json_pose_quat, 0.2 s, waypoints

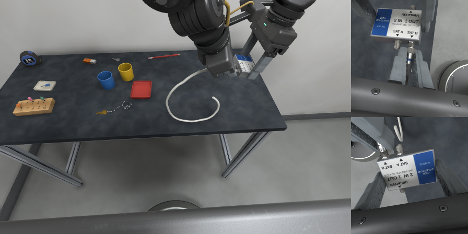R 490 -228 1045, -1 22 -98, 100 0 -1, 74. L 464 -172 1050, 20 -56 -80, -96 6 -27, 10. Camera 121 -4 1343, 57 -3 -82, -6 -100 0
{"right": {"position": [0.490, -0.228, 1.045], "rotation": [0.081, -0.704, -0.702, -0.074], "gripper": 0.074}, "left": {"position": [0.464, -0.172, 1.050], "rotation": [0.115, 0.622, -0.717, 0.291], "gripper": 0.010}}

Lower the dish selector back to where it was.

{"right": {"position": [0.491, -0.228, 1.045], "rotation": [0.078, -0.705, -0.701, -0.076], "gripper": 0.065}, "left": {"position": [0.463, -0.173, 1.051], "rotation": [-0.051, 0.495, -0.753, 0.431], "gripper": 0.000}}
